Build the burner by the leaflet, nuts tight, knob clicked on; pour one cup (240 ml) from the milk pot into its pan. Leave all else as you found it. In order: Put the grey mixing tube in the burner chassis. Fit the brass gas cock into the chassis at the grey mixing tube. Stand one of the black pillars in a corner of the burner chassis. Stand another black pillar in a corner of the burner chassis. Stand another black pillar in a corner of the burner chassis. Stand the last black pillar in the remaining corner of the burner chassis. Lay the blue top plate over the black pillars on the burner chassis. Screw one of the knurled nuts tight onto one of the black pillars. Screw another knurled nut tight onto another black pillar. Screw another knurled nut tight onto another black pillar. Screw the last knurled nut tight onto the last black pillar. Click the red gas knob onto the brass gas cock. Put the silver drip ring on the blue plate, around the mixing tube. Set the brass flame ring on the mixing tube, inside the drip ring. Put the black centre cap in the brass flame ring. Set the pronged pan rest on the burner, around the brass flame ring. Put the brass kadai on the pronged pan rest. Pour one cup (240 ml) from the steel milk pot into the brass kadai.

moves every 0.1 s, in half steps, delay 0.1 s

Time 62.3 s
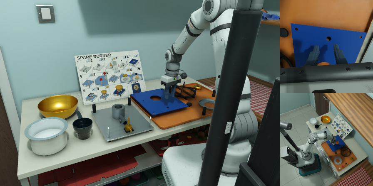C525 R547622503500600500422500438036e568502437

R613510481
R614510479
R613510481
R609510481
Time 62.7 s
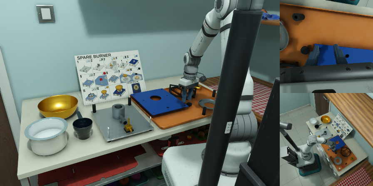C525 R570624499500600500422500438036e577500434

R599510484500500500500
R574506488
R549504492
R522502497
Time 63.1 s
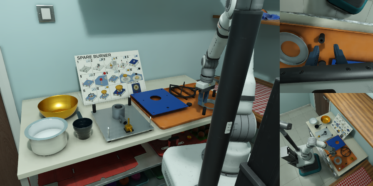C525 R589626496499600500422499438036e584500432

hold
R500500500
hold
hold
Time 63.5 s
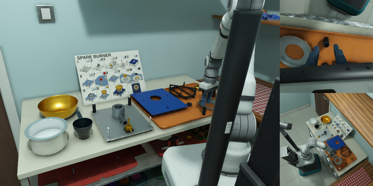C525 R592627495500600500422500438036e585500433

R500510500
R500524500
R502542501
R502550501
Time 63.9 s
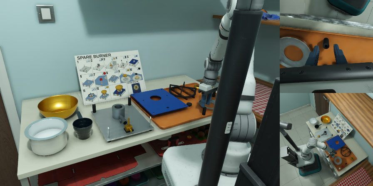C525 R592630495500600500422500438036e586501434

R500544500
R499530497
R499514497
hold
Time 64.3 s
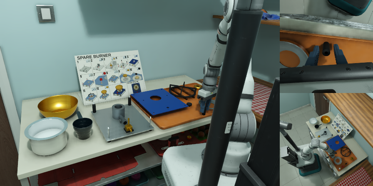C525 R592638495500600500422500438036e586504441

hold
R500498500500500500495
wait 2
R500500500500500500495
hold
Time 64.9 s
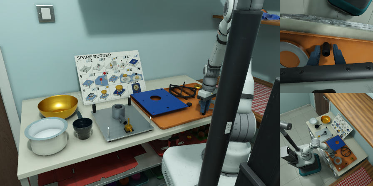C525 R592638495500600500422500438031e586504441

R500500500500500500495
hold
R500500500500500500495
hold
